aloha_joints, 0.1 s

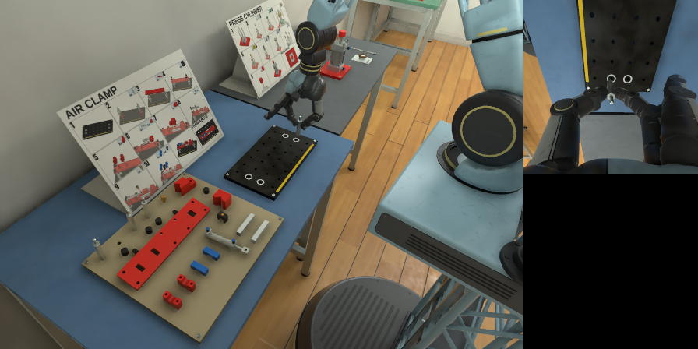R joints 20 31 6 129 -8 19 -15, 546 -128 936, 3 0 -100, 99 13 3, 7, tips 0 -16 175, 30 102 174, 0 14 178, -30 102 174. Torso joints 584. Camera 109 683 1547, 42 -60 -68, -79 -61 5
[0.349, 0.542, 0.101, 2.246, -0.138, 0.331, -0.268, 0.05, 0.000, -0.016, 0.175, 0.030, 0.102, 0.174, 0.000, 0.014, 0.178, -0.030, 0.102, 0.174, 0.584]

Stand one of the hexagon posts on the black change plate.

[0.345, 0.545, 0.099, 2.243, -0.139, 0.330, -0.265, 0.00, 0.000, -0.003, 0.171, 0.030, 0.108, 0.169, 0.000, -0.006, 0.169, -0.030, 0.108, 0.169, 0.584]
